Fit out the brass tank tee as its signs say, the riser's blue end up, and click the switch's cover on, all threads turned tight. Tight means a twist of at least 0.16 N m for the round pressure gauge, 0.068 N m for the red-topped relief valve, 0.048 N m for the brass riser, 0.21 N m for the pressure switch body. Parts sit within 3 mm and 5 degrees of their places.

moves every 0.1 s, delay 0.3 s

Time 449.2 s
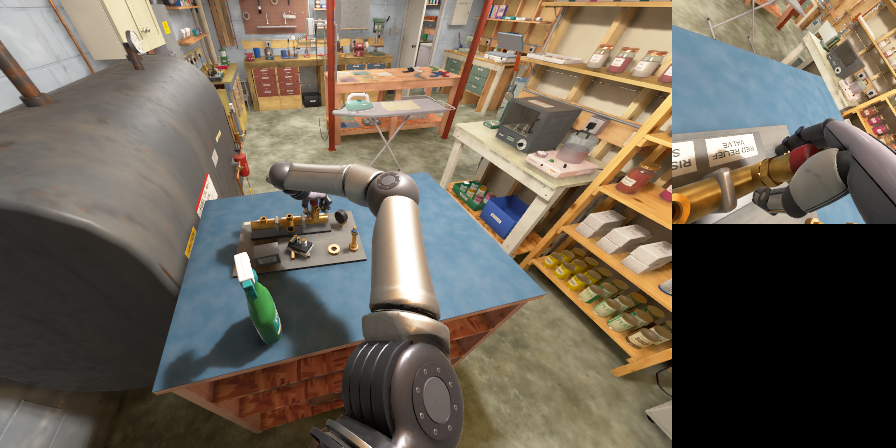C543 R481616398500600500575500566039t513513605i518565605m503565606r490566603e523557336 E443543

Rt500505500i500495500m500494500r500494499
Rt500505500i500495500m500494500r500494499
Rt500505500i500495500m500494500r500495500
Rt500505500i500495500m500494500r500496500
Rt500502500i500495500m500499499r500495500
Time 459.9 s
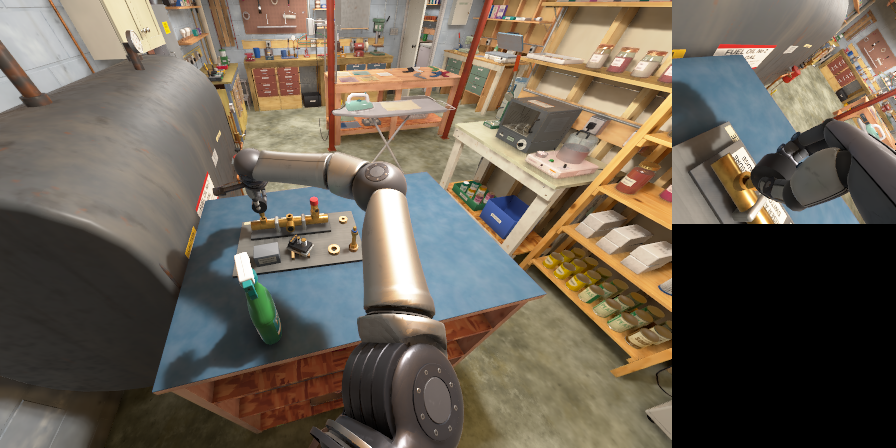C543 R439604391500600500466500594014t513524604i517551605m504550605r490549602e515552335 E443543

R502506499501501500500
R502504499501506500500
R502502500500512500500
R501499500500518500500
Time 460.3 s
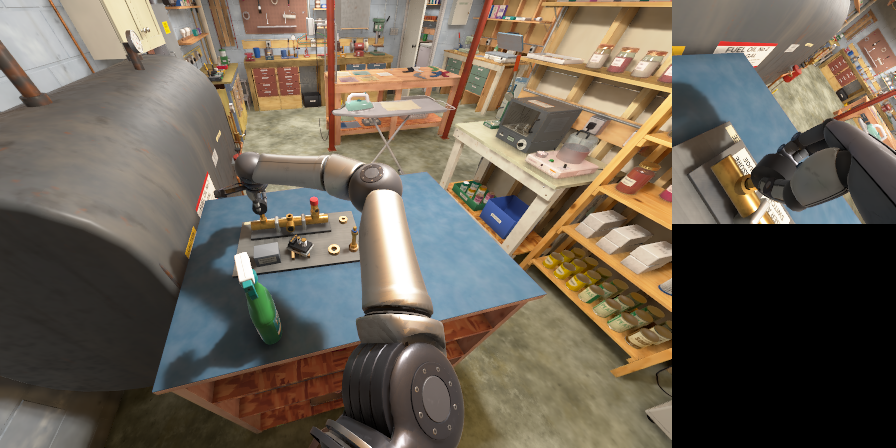C543 R439606392500600500466500594014t513524604i517551605m504550605r490549602e515552335 E443543

R502499500500523500500
R502499500500526500500
R502499500500527500500
R502499500500527500500e475501497
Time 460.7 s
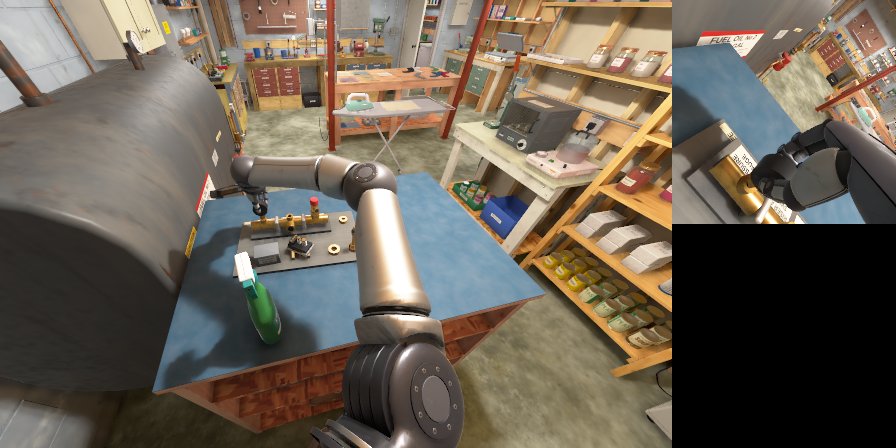C543 R439607392500600500485500599014t513524604i517551605m504550605r490549602e511551335 E443543

R502499500500527500500
R502499500500527500500
R502499500500527500500
R502499499500527500500
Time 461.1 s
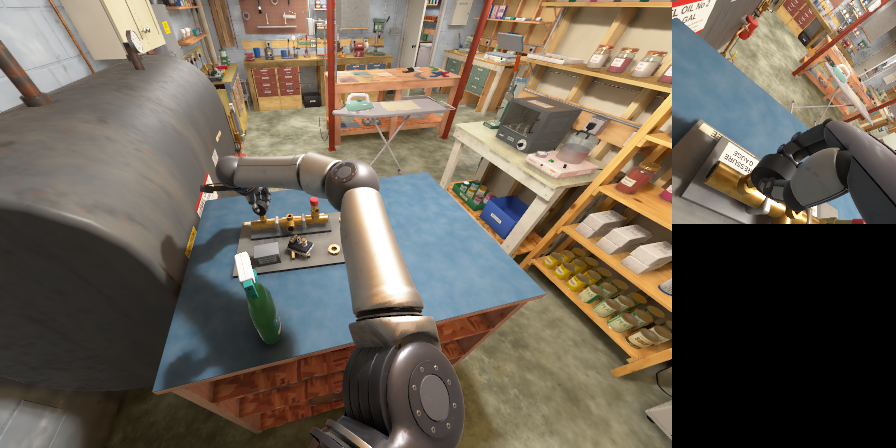C543 R439607393500600500519500598014t513524604i517551605m504550605r490549602e503550334 E443543

R502499499501526500500
R502499499501523500500
R502499499500518500500
R502499499500511500500
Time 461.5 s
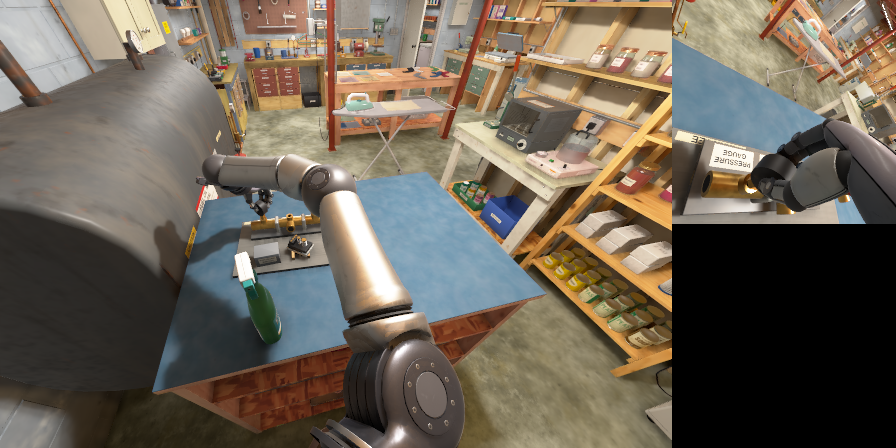C543 R440607393500600500550500587014t513523604i517551605m504550605r490549602e493551331 E443543

hold
R501499499
hold
hold
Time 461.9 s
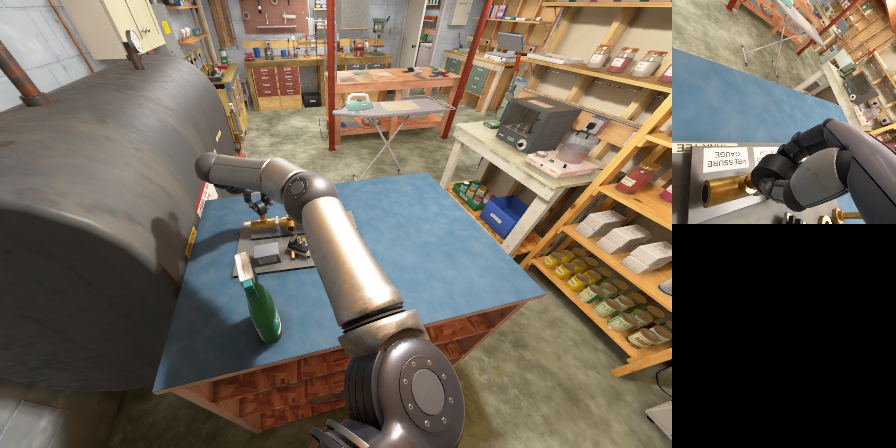C543 R440607393500600500564500577014t513523604i517551605m504550605r490549602e487553330 E443543

R501499499500501500500t500516495i500492497m500495497r500498500
R501499499500502500500t500506499i500497499m500498499r500499500
Rt500499500i500501500m500501500r500501500
Rt500498500i500502500m500502500r500502500
R501500499500493500500t500497500i500503500m500503500r500503500
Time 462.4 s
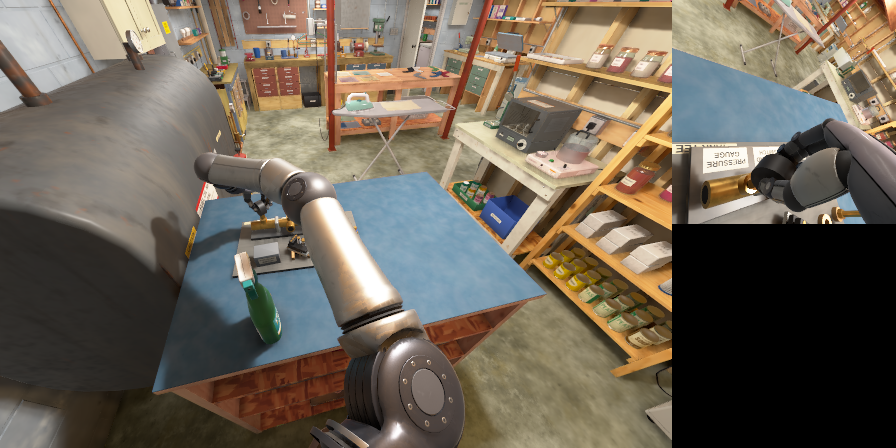C543 R440607393500600500565500576015t513523605i517551605m504551605r489550602e487554329 E443543

R501500501500485500500t500496500i500504500m500504500r500504500
R500499503500479500500t500490500i500512500m500513500r500512500e520497507
R499499505500478500500t500483499i500519500m500517500r500518500
R497499506500477500500t500478500i500524500m500522501r500524500
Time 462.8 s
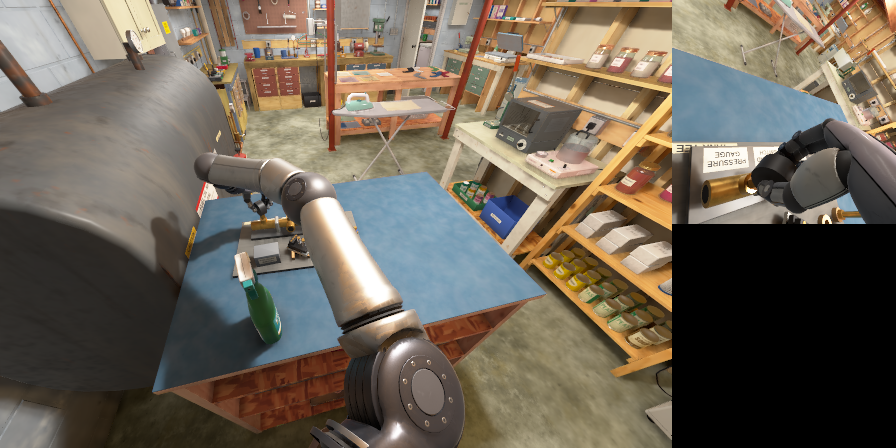C543 R440607393500600500559500581022t513520605i517555605m503554605r489553602e489553330 E443543

R496499506500477500500t500478498i500524499m500524500r500523501
R496499505500477500500t500485498m500519499r500519499
R496499505500477500500
R495500505500477501500
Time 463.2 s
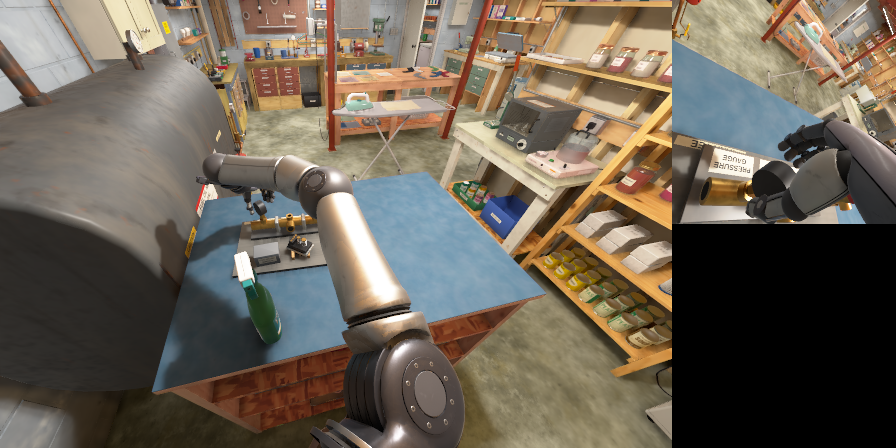C543 R439607395500600500534500594071t512497605i517582606m503579606r489579603e495552332 E443543

R494500505500477501500m500501500
R493500504500478501500
R492499504501477500500
R492499504501477500500
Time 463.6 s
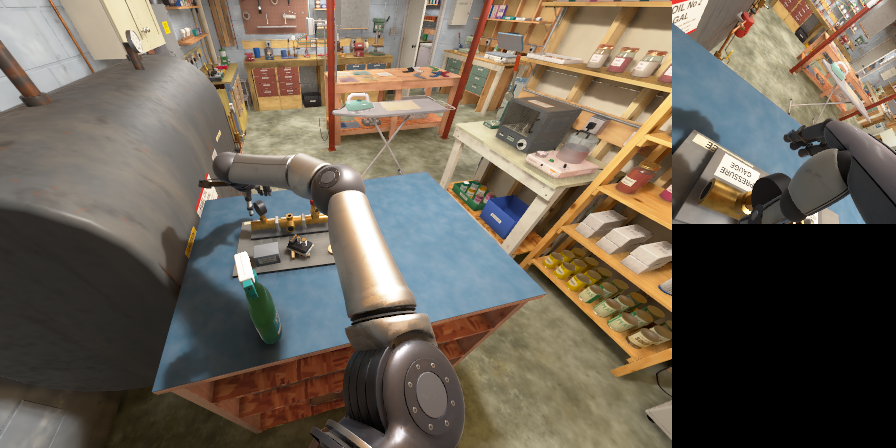C543 R437607397500600500506500600081t512489603i517589604m503590605r489589602e500552333 E443543

R492499503500477500500
R492499502500478501500
R491499501500478501500e502509503
R491500501500477500500e500510502
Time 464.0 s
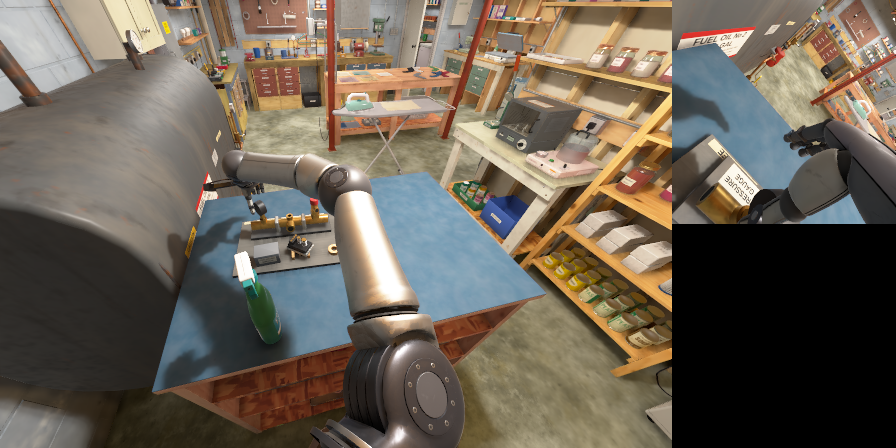C543 R433607399500600500477500597081t512489603i517589604m503590605r489590602e502553334 E443543

R491500501500477500500e497511502
R493499506501480500500e493511501
R497499511501484500500
R504499516500490500500
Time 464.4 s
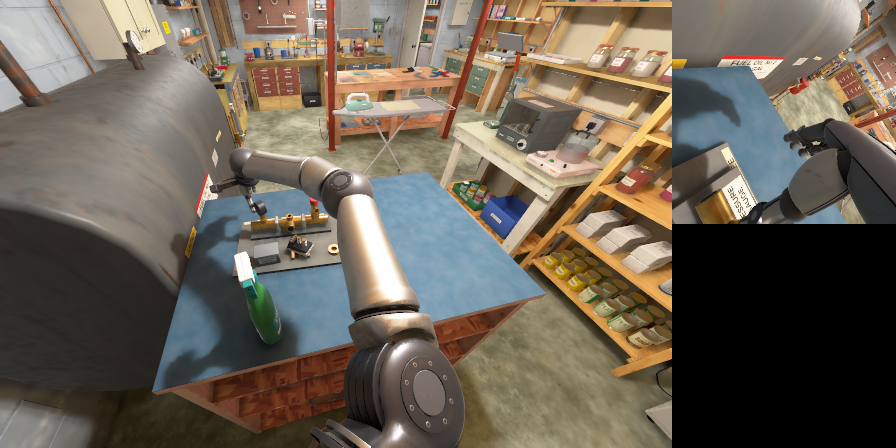C543 R430607400500600500451500587081t512489603i517589604m503590605r489590602e502556335 E443543

R513500518t498502501
R521500513500499500500
R526500504t492502500
R524499491t492499499
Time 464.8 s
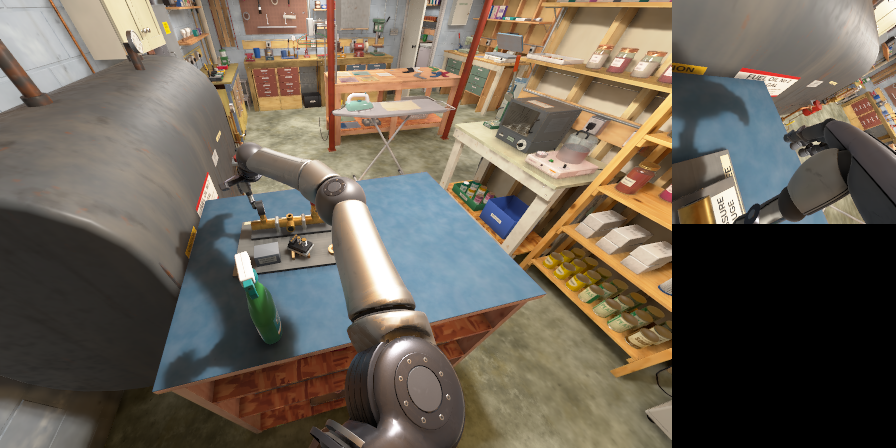C543 R430607405500600500439500579081t519489603i517589604m503590605r489590602e500560335 E443543

R518499481
R507500474t496494498
R496500474t499494498
R485499479t501494498
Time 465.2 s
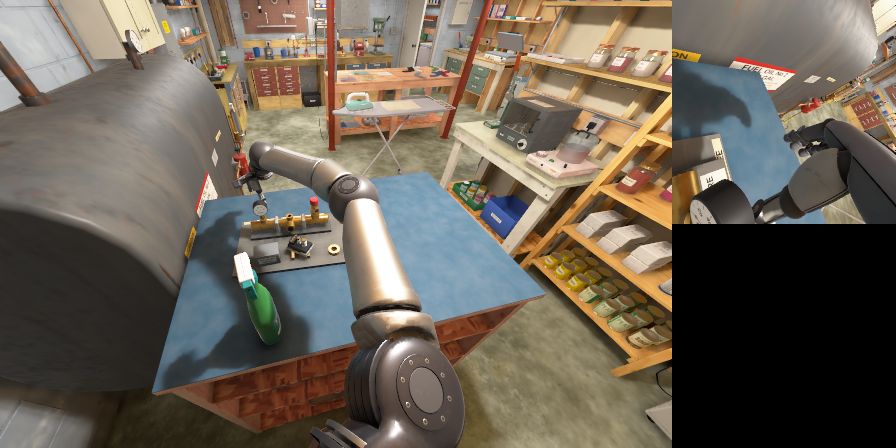C543 R437607404500600500439500579081t510494604i517589604m503590605r489590602e509558336 E443543

R478499487t505495499
R475499499
R477499509t507501501
R485500519t505504501
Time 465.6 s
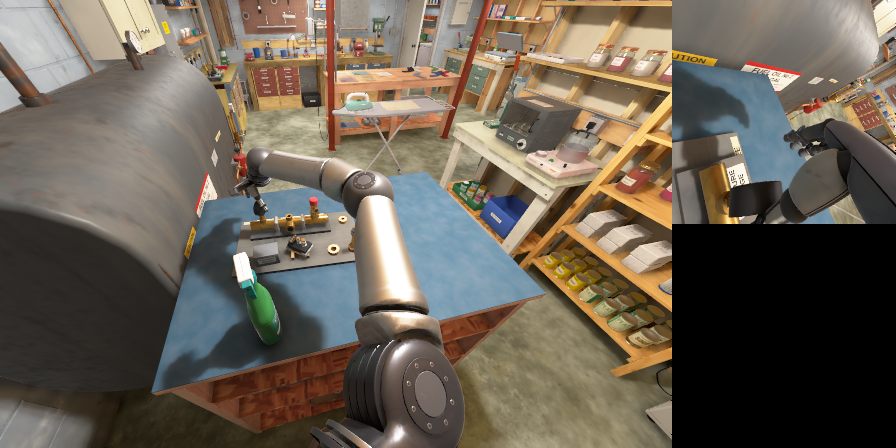C543 R434607397500600500438500579081t506486601i517589604m503590605r489590602e510556336 E443543

R495501523t503505501
R507500522t501506502
R517500518t501506502
R524499509t497507502
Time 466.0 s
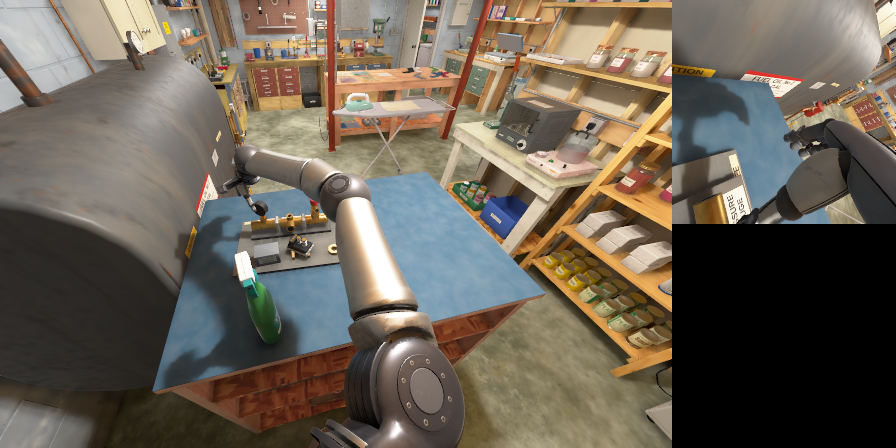C543 R428607402500600500439500579081t515487602i517589604m503590605r489590602e500558335 E443543

R527500499t496505501e530501506
R523500487t493503500e536497505
R516499479t494500499
R504499474t495497498
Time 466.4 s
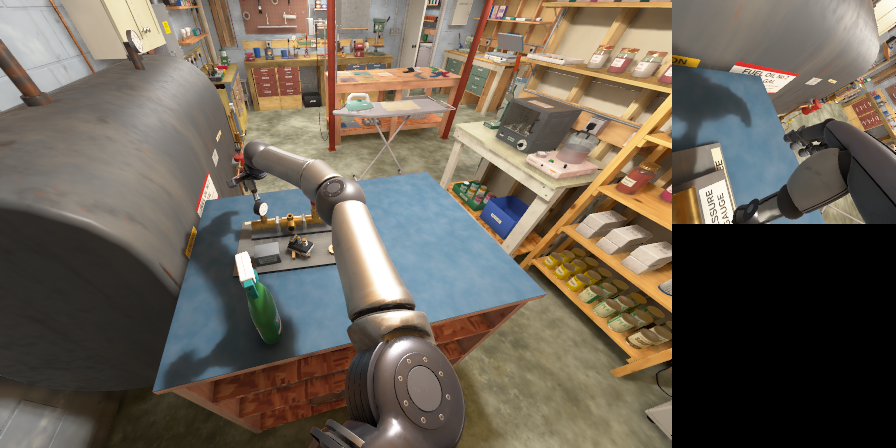C543 R434607406500600500439500579081t517496604i517589604m503590605r489590602e503559336 E443543

R493499474t499496499
R483499481
R477499489t505498500
R475499501t507500501
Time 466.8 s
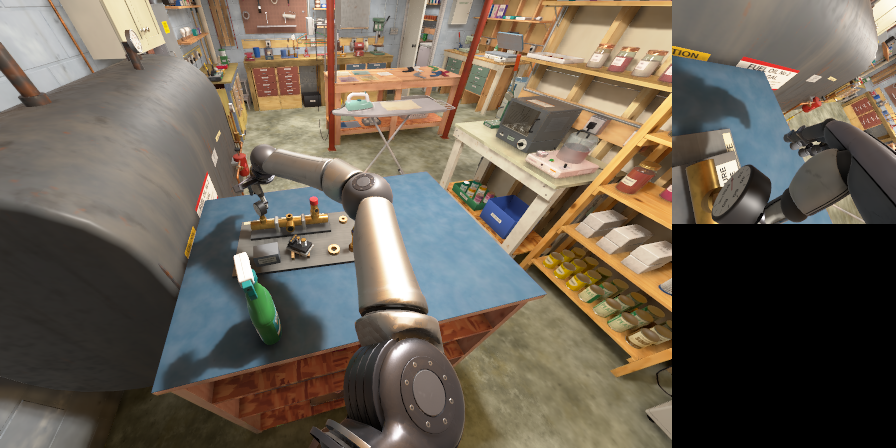C543 R437607399500600500439500579080t508497603i517589604m503590605r489590602e512557336 E443543

R477499512t508502501
R486501521t505502501
R498501524
R510500521
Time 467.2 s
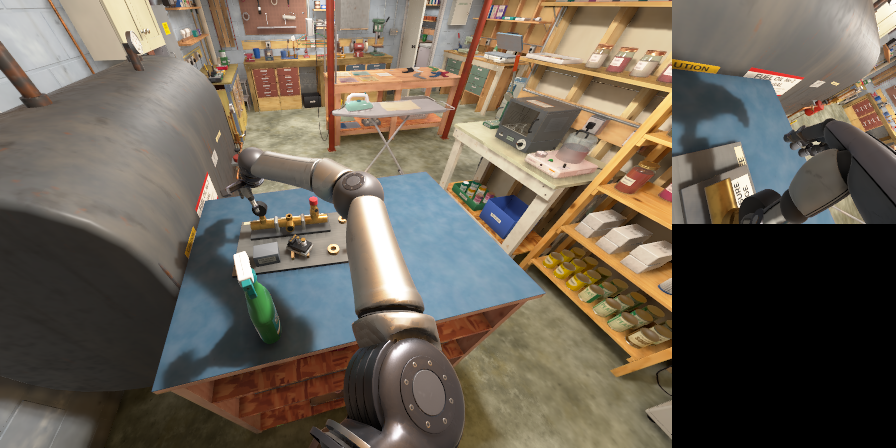C543 R429607399500600500438500579081t514492603i517589604m503590605r489590602e504557336 E443543

R519499515t498503501
R525500506t496502500
R526500496t495500500
R521500485t494499499
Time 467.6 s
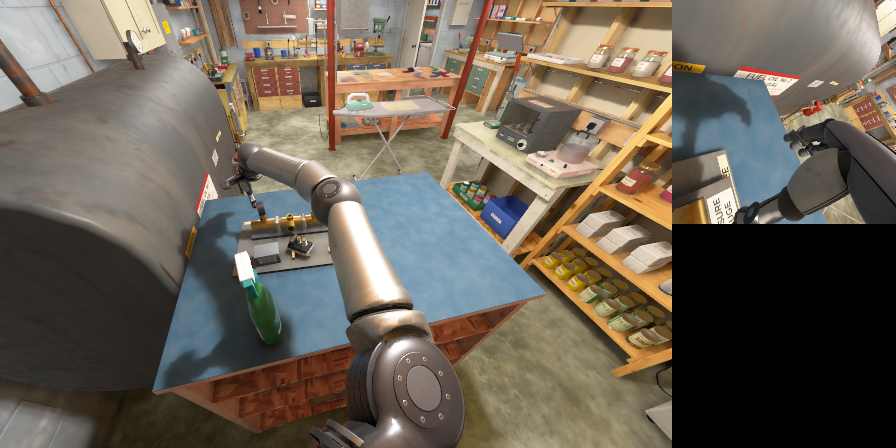C543 R430607406500600500439500579081t518494604i517589604m503590605r489590602e499560335 E443543

R513500477e532497503
R501499474
R491499476
R481499483t502498500
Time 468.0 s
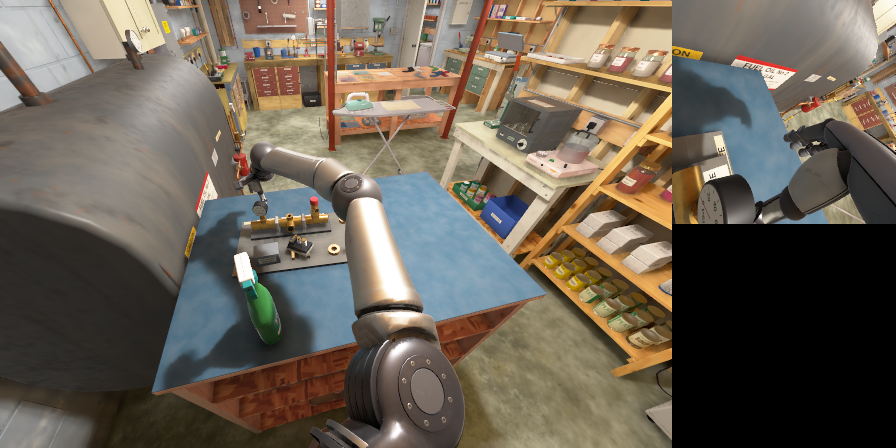C543 R437608402500600500439500579079t511498604i517589604m503590605r489590602e510558336 E443543

R475499492t505499501
R475499503t506501501
R478499513t507503501
R487501518
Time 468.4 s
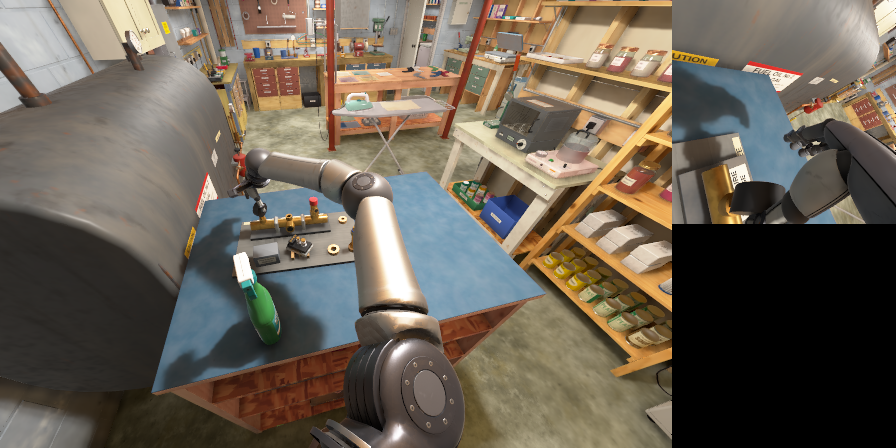C543 R433608397500600500438500579081t509492602i517589604m503590605r489590602e509557336 E443543

R495500515
R501496500
R505493484t498502500
R515490473t497500501
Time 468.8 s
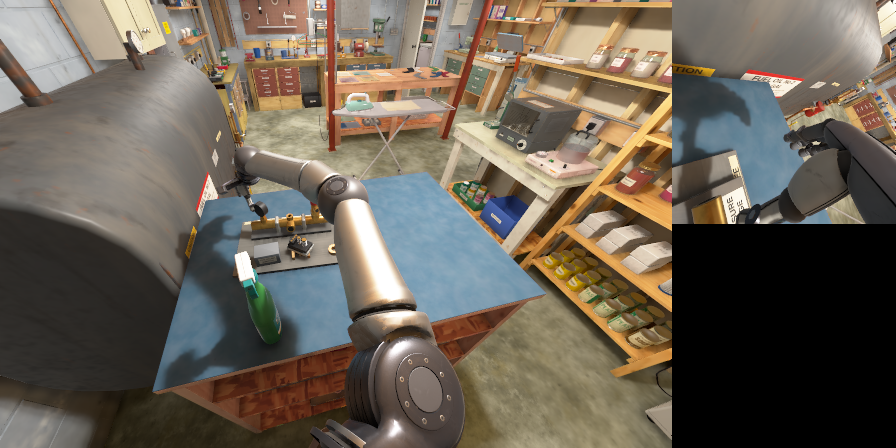C543 R427608402500600500439500579081t516493603i517589604m503590605r489590602e499559335 E443543

R525490470t498497501
R531499477t498496500e546500502
R532508486
R522510494
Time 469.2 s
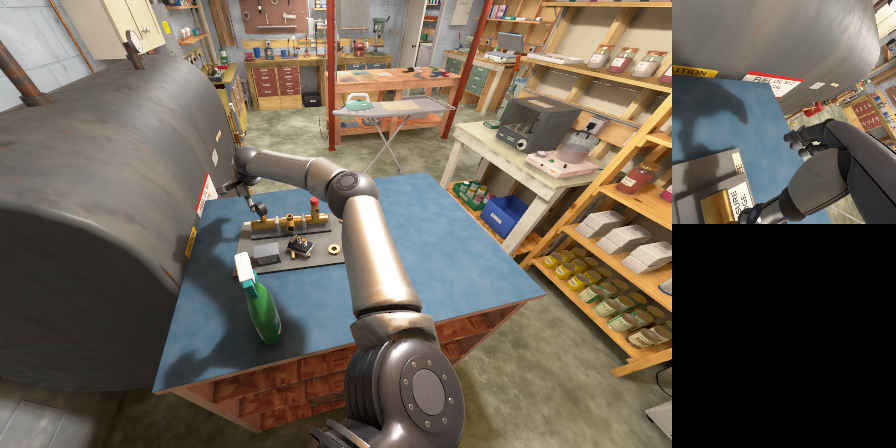C543 R431605395500600501439500579081t514493604i517589604m503590605r489590602e510555336 E443543

R511505498t500499500
Rt500499500
hold
hold
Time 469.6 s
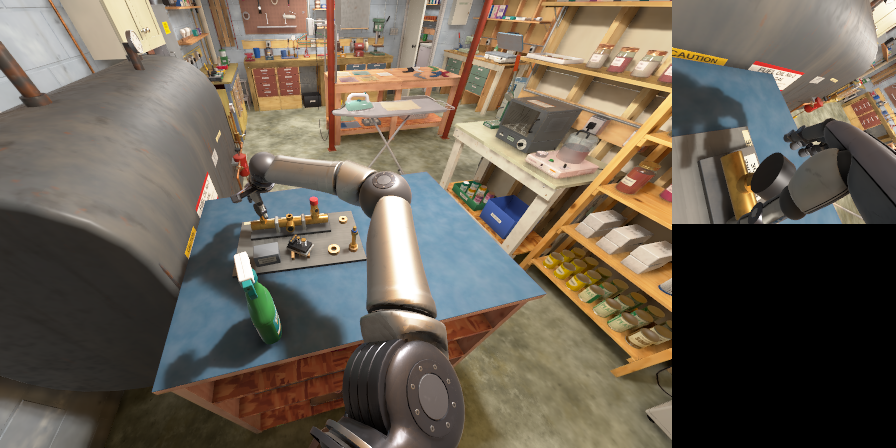C543 R439608391500600500439500579081t513490603i517589604m503590605r489590602e520557336 E443543

R501500499500496500500t500504501i500496501m500496500r500495500
R501500499500492500500t500505501i500495501m500495500
R501499499500489500500i500494501m500495500r500495500
R502499499500488500500t500507500i500495500m500495500r500495500
R501499499500491500500i500496500m500495500r500495500
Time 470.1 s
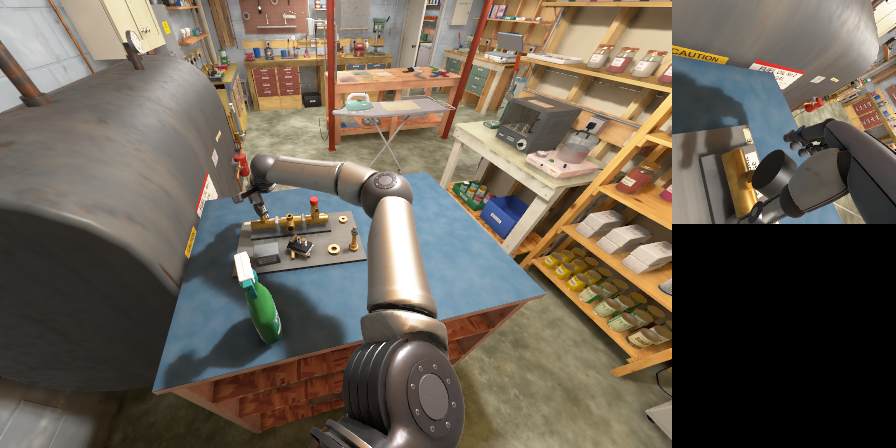C543 R440608391500600500437500577081t513492604i517586605m503587605r489587602e521558336 E443543

R501499499t500506500i500496500m500495500r500495500
Rt499506500i500496500m500495500r500494500
Rt499506500i500496500m500495500r500494500
Rt500506500i500496500m500495500r500495500
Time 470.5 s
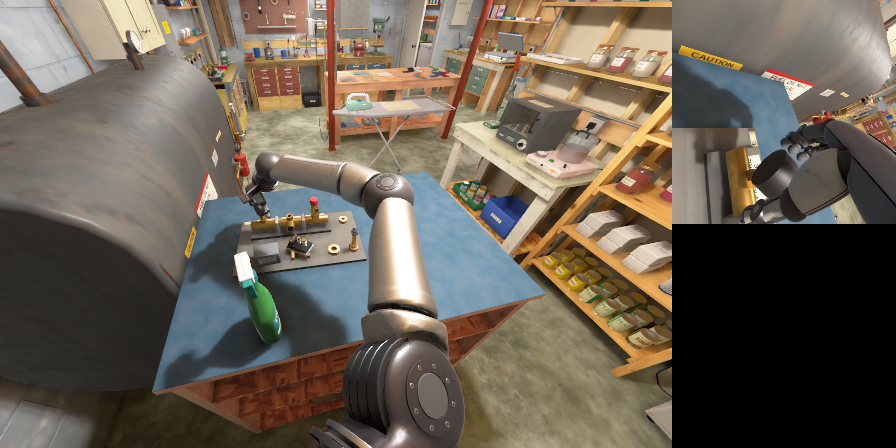C543 R440608391500600500427500569069t513499604i517580605m503581605r489580602e521558336 E443543

Rt500506500i500496500m500495500r500495500
Rt500505500i501496500m500495500r500495500
Rt500505500i501496500m500495500r500495500
Rt500505500i500496500m500495500r500495500
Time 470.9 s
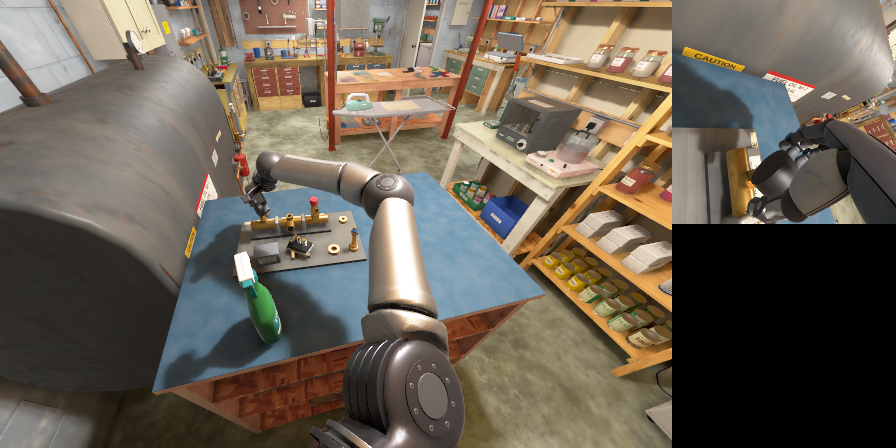C543 R440608391500600500427500568056t513506604i517574605m504575605r489574602e521558336 E443543

Rt500504500i500495500m500495500r500495500
Rt500504500i500495500m500495500r500495500
R501499499500501500500t500504500i500495500m500495500r500495500
Rt500499500i500495500m500495500r500495500
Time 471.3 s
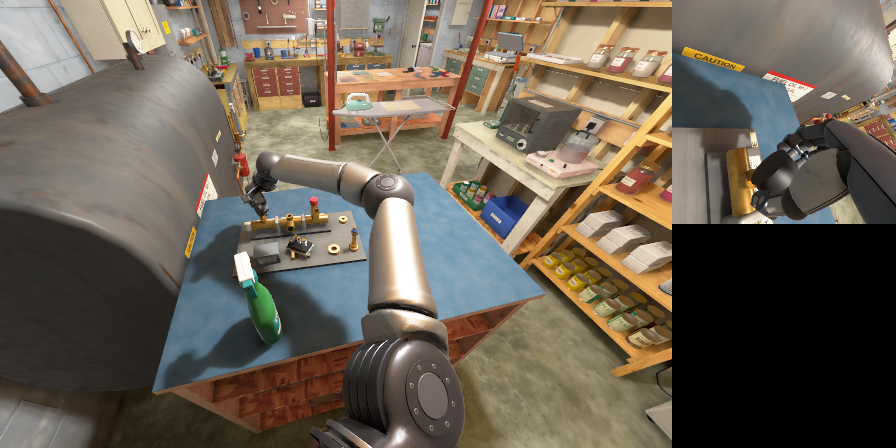C543 R440608391500600500427500568044t512512604i518569605m504569605r489567602e521558336 E443543

Rt500504500i500497500m500499500r500497500
Rt501516498i500492499m500496499
R501499499500502500500t502527493i499487497m500494498
R501500499500513500500t503528492i499485497m500492498
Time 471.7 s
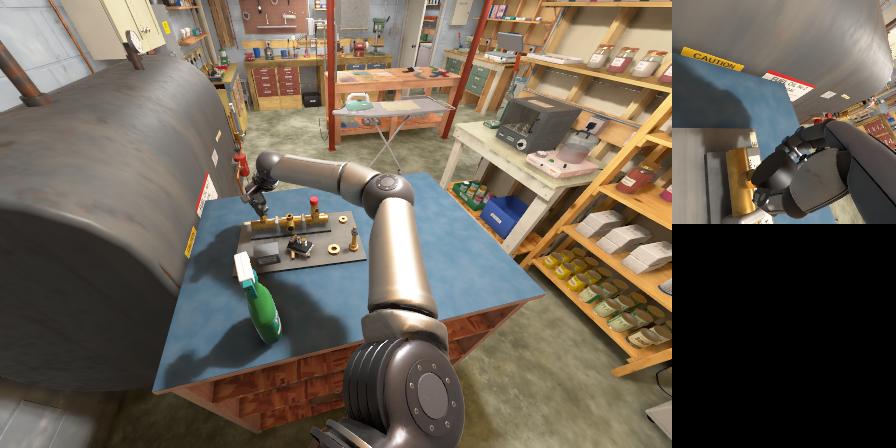C543 R440608391500600500428500569040t512512604i518565606m504565606r489561602e521558336 E443543

R500500499500526500500t503529491i499482496m500489497r500498500
R500500500500540500500
R500500500500549500500r500498500e474488498
R500500501501554500500t503528491
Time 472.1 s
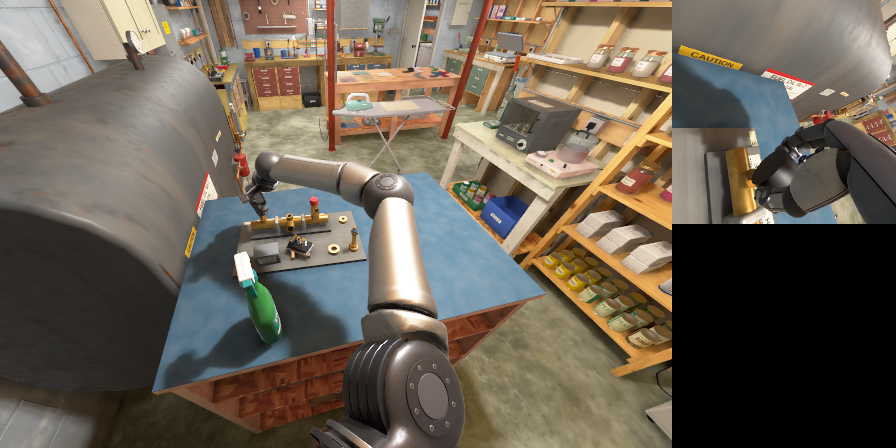C543 R440608391500600500434500575036t512516604i517565605m504565605r489560602e520557336 E443543

R500500501501555500500
R501500501501551501500e457496494
R502500500501543501500
R503500500500527500500t510529491i499484496
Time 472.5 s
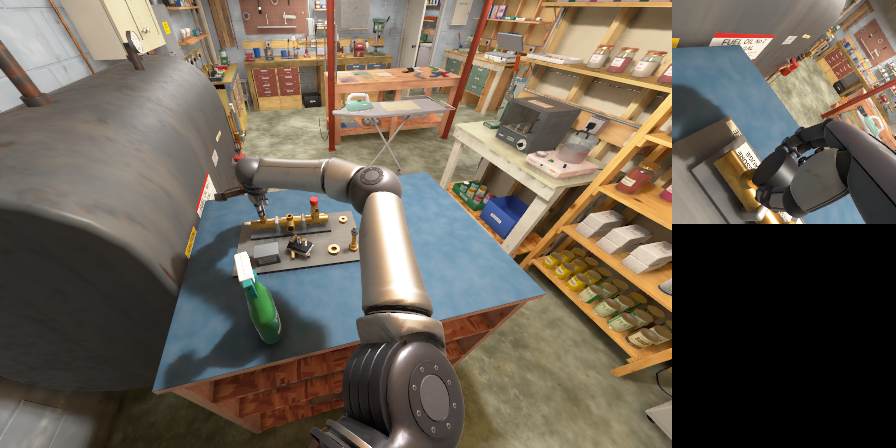C543 R440608392501600500487501599036t510516604i518564605m504565605r489558602e509552335 E443543

R503499499500513500500
R503499499t514529492m499487497
hold
Rt515529491i497484496m500492498
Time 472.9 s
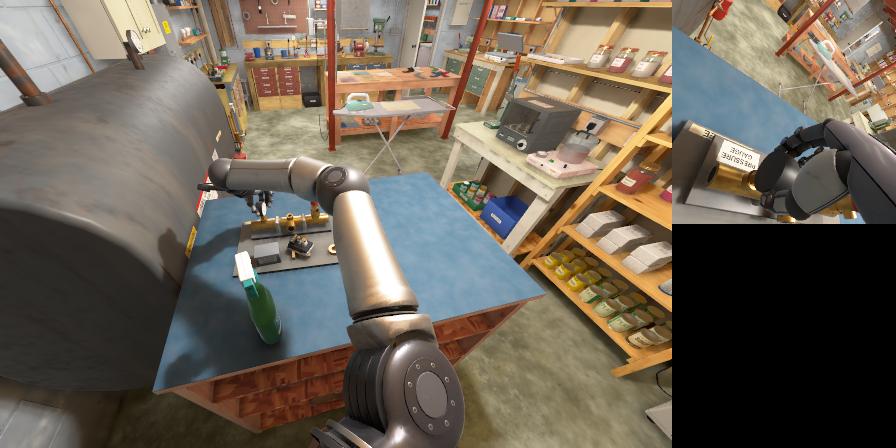C543 R440608392500600500533500595036t505516604i519562605m504566605r489558602e500552333 E443543

Rt512522495i498488498m501495499
R502500500500500500500t504508499i499496499m500499499
Rt500499500i500501500m500501500r500501500
Rt500498500i499502500m500503500r500503500
R501498500t500497500i499503500m500504500r500504500
R501491500t500497500i500504500m500505500r500505500
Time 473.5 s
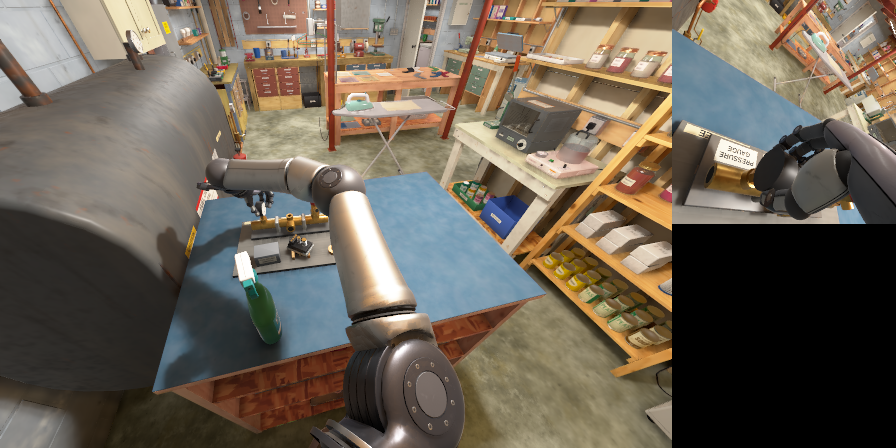C543 R440608392500600500534500594034t506516604i521564605m502562605r489558602e499552334 E443543

R502482499t504489500i499510500m500511500r500513500
R509472497500498501500t505491500i498507500m501508500r500512500
R520468494500496500500t505494500
R536475491500494500500t503499500e546494504
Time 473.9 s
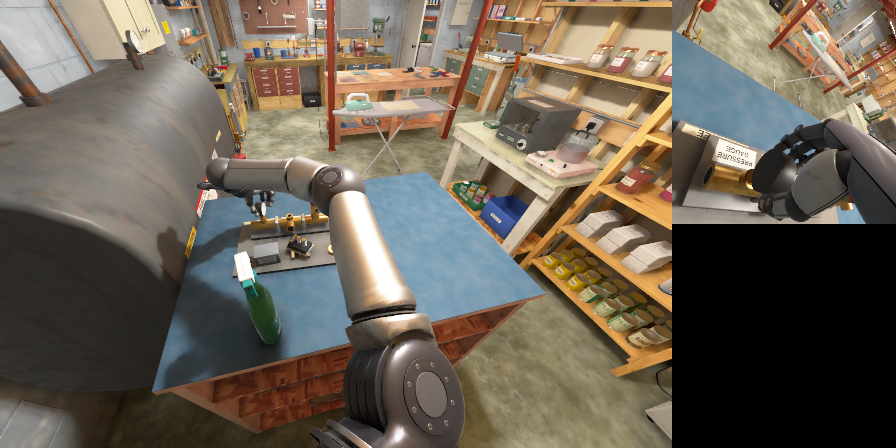C543 R440606392500600500534500594043t506511604i520568606m502567605r489563602e499551333 E443543

R550487488500493500500e561504505
R557498487500492500500t501501501e570515503
R559504486500491500500
R559506485500490500500
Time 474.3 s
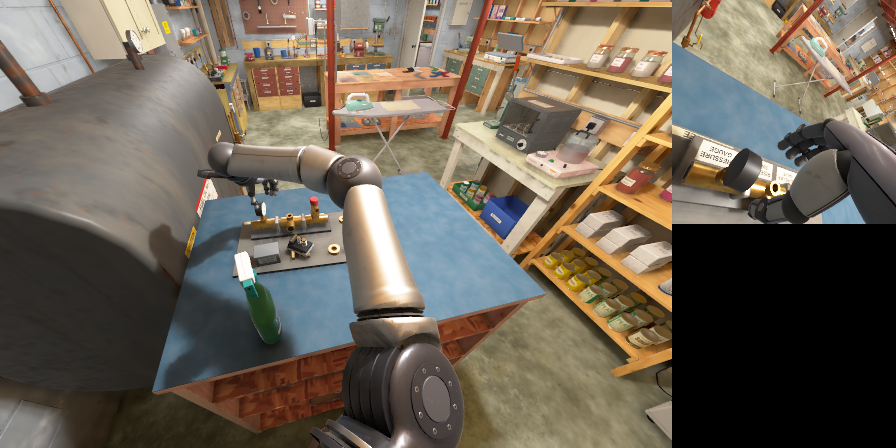C543 R448597390500600500530500596057t511504604i518574606m503573605r489574602e514549334 E443543

R558507484500491500500t501500500
R558507485500491500500
R558507485499491500500
R559507486499491499500
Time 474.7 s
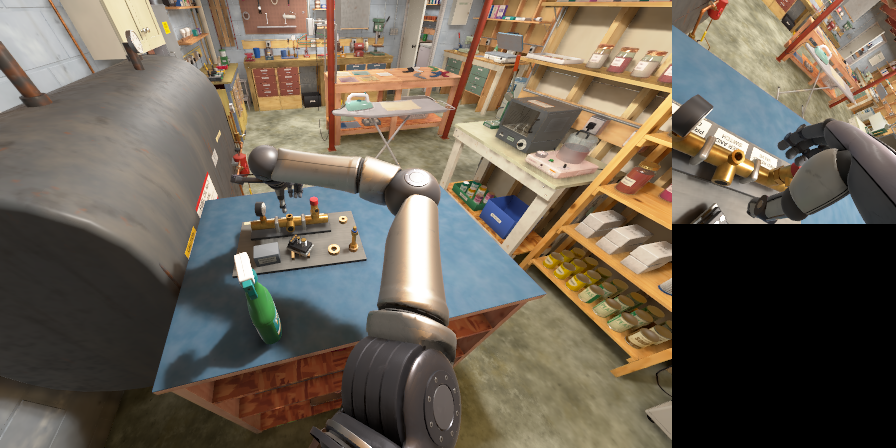C543 R469598385500600501518499598056t512505605i518574606m503573605r489574602e540561332 E443543

R559508486500491499500
R559509486500492499500
R556509487500492499500
R547510489500494499500
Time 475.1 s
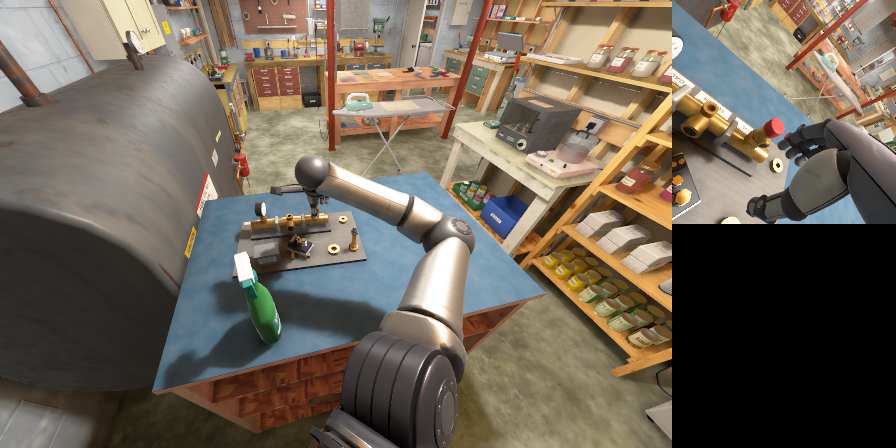C543 R490601380499600500507500600056t513505605i518574606m503573605r489574602e555585323 E443543

R534509492500495500500
R520507495
hold
hold
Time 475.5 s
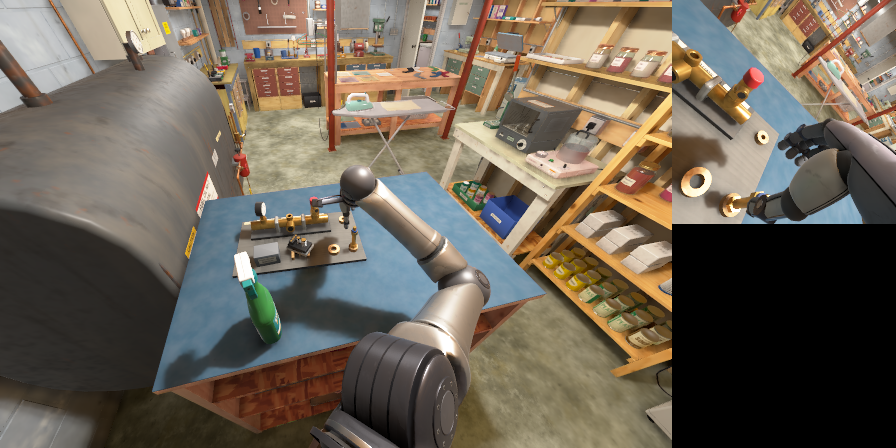C543 R508604375500600501497499600056t513505605i518574606m503573605r489574602e562599311 E443543

hold
hold
hold
R500506499500499500500t500507500i499492500m500495501r500495500
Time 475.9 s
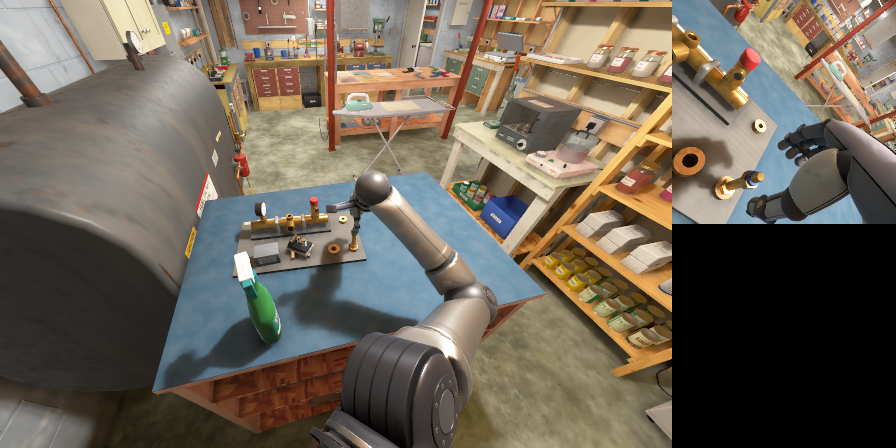C543 R511606375500600501496499600056t513505605i518574606m503573605r489574602e563601309 E443543

R500513498t500510500i499490500
R501520498499499499500i500496500m500495500r500495500
R501522498t500503500i500496500m500495500r500495500
R501521499500499500500m500499500r500495500
R501517499t501510498i500492499m500497499
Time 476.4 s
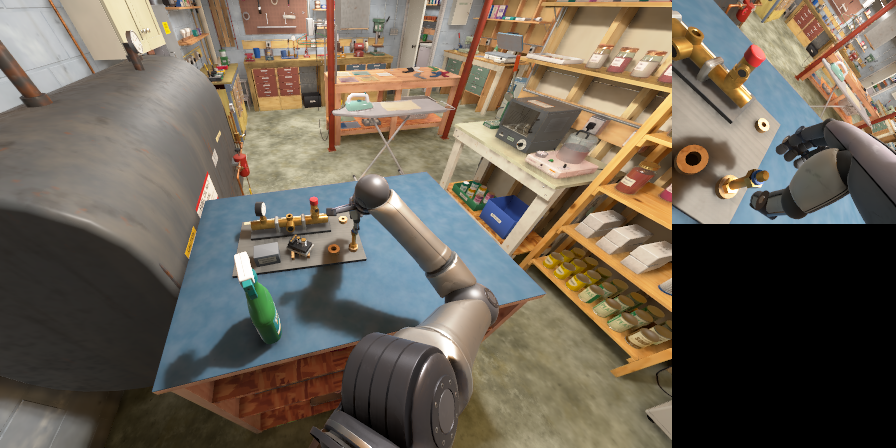C543 R511609374500600500495500600042t513513605i517566606m503569606r489569602e563602307 E443543

R501510499t500503499i500497499
Rt501511498i500494499m500495499
Rt499496501i500504501m500499501
Ri500504501m500500501
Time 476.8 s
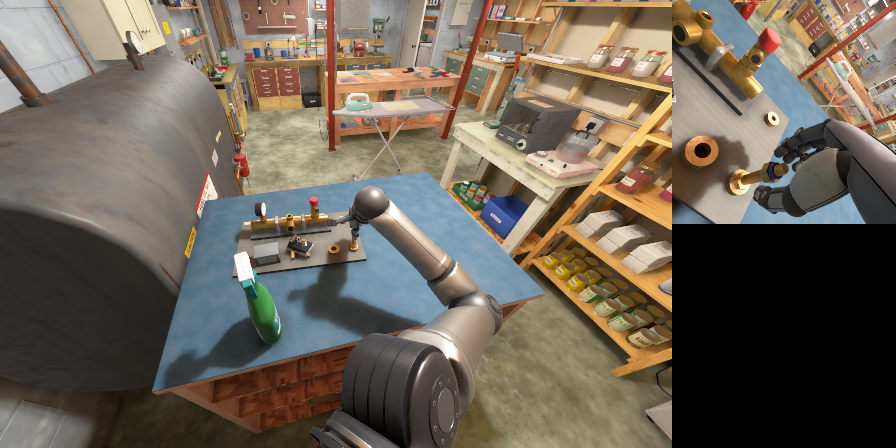C543 R511616374500600500494500600031t513519604i518560605m503565605r489565602e564603304 E443543

hold
Rt500504500i500494500m500496500r500496500
R500499500500501500500i500494500m500495500r500495500
Rt500506500i500494500m500495500r500495500
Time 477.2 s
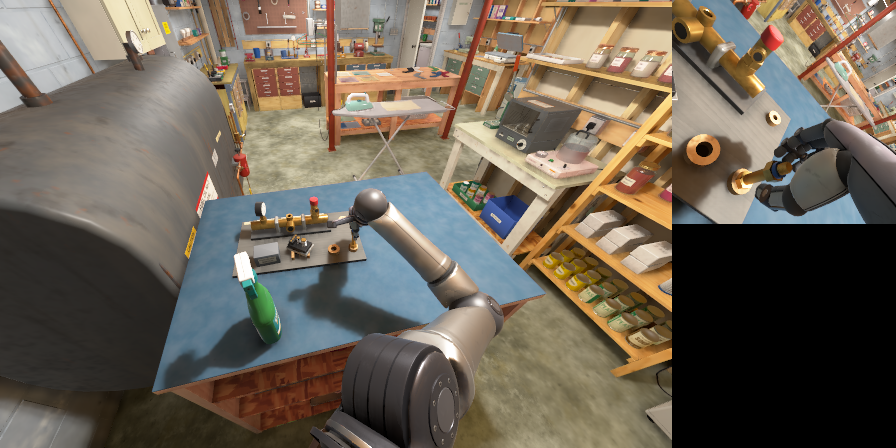C543 R511616374500600500494500600035t512516605i518563606m503564605r489564602e564603304 E443543

Rt500505500i500494500m500495500r500495500
R501500499t500504500i500494500m500495500r500495500
Rt500504500i500493500m500495500r500495500
Rt500504500i500493500m500495500r500495500
